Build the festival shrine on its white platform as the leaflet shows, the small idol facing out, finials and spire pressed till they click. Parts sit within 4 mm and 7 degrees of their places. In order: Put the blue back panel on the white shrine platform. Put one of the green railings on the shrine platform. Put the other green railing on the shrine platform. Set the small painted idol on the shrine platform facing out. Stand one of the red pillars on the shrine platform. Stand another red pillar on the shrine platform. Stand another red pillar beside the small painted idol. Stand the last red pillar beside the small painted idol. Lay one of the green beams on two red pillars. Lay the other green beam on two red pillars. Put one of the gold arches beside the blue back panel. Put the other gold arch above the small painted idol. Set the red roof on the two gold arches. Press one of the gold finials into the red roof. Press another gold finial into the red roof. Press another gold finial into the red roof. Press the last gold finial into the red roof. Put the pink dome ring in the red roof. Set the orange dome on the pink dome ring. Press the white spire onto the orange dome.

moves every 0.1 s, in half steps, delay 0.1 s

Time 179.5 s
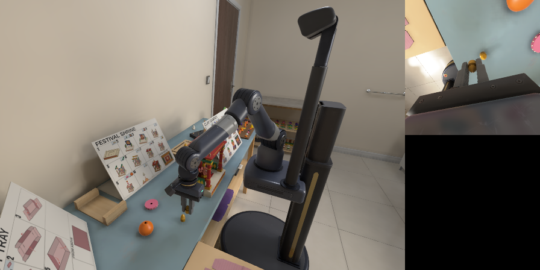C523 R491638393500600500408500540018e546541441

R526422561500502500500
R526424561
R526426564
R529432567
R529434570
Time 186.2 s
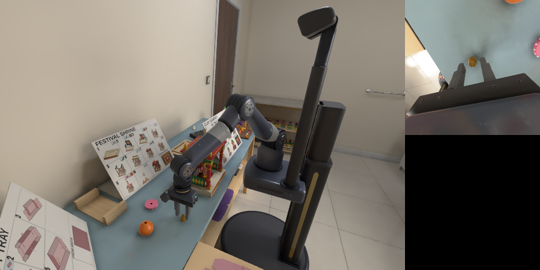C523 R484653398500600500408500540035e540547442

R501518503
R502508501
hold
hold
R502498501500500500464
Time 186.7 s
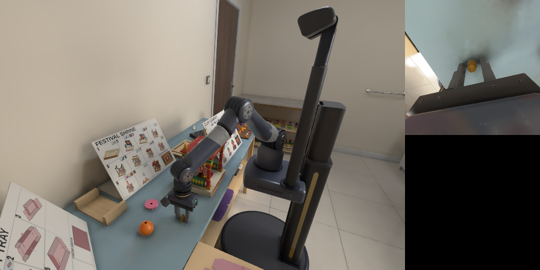C523 R484657398500600500408500540035e539549441

hold
hold
hold
hold
hold
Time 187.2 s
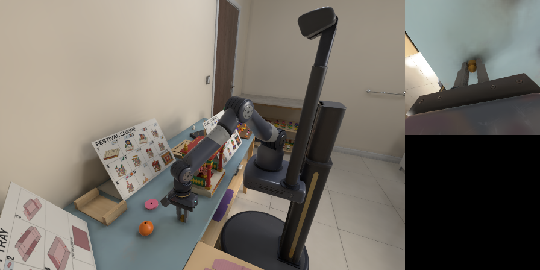C523 R484657398500600500408500540019e539549441

R500494500
R502472501
R501444503
R503418507
R503406514
R507402535
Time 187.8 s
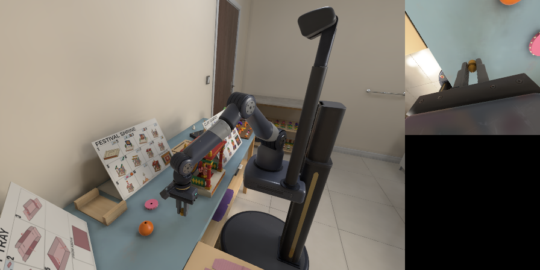C523 R484646398500600500408500540019e542543443

R510410556
R511418570
R512424576
R513424578
R513426578
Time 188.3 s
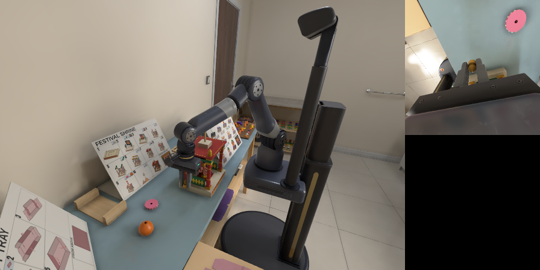C523 R487622413500600499408500540019e551528456

R513428578
R513428581
R514434584
R515442589502502501500
R515450594
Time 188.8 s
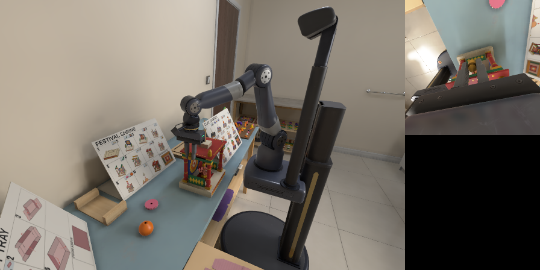C523 R490603435500600499408500540019e562517471

R515460597
R516470604
R517478605
R517486605
R515490608
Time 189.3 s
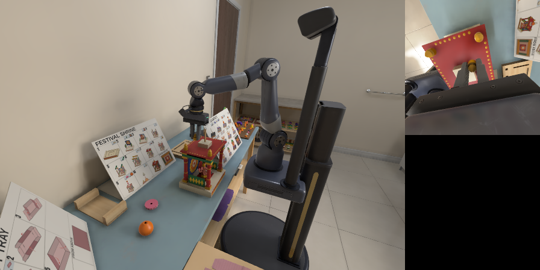C523 R494593462500600499409500541019e574511482

R515494608
R515500597
R510522563
R503540525
R499530506
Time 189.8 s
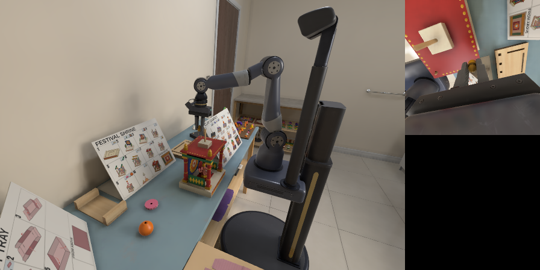C523 R498593487500600499409500541019e579510488

hold
hold
hold
R510504511
R516508519503500499500
